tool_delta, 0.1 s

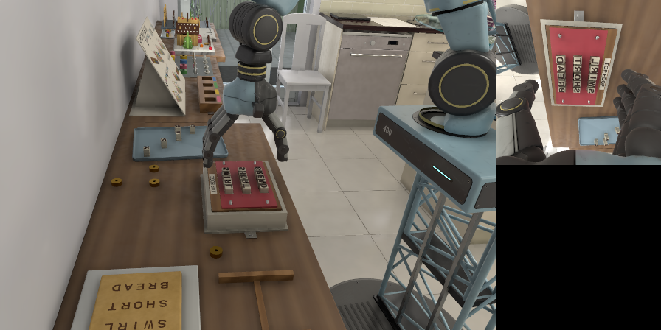R 21 412 801, -1 100 -1, -99 -1 -13, 149, tips 0 -87 176, 30 85 178, 0 85 178, -30 85 178. Base. Camera 545, 3 48 87, 100 -7 0

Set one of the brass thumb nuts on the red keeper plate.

R500500500500500500499t500499500i500504499m500500500r500503499 B500500500
